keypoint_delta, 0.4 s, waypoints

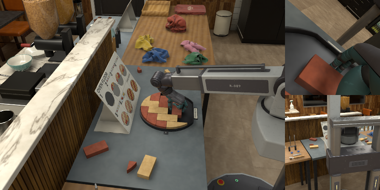R 179 921 1119, 0 100 0, 99 0 -15, 53, tips 15 13 122, 24 81 123, 6 81 123, -8 29 65, -17 31 57. Base. Camera 1745, -1 59 81, 100 2 0

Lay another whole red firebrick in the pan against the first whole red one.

R500500500494499501506499499t500497500i500503500m500503500r500500501l500499502 B500500500
